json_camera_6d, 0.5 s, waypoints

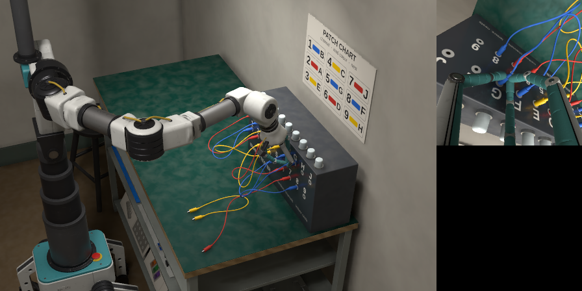R 222 58 2100, 33 59 74, -50 -55 66, 3, tips 0 -13 197, 2 4 197, -5 5 198. Base. Camera 1489, 0 -81 -59
{"arm": {"position": [0.222, 0.058, 2.100], "rotation": [-0.799, 0.591, -0.113, -0.503, -0.553, 0.664], "gripper": 0.003, "thumb": [0.000, -0.013, 0.197], "index": [0.002, 0.004, 0.197], "middle": [-0.005, 0.005, 0.198]}, "base": [0.000, 0.000, 0.000]}

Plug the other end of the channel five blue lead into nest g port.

{"arm": {"position": [0.231, 0.054, 2.101], "rotation": [-0.822, 0.567, -0.047, -0.500, -0.680, 0.537], "gripper": 0.031, "thumb": [0.000, 0.010, 0.188], "index": [-0.024, -0.014, 0.181], "middle": [0.025, -0.014, 0.181]}, "base": [0.000, 0.000, 0.000]}
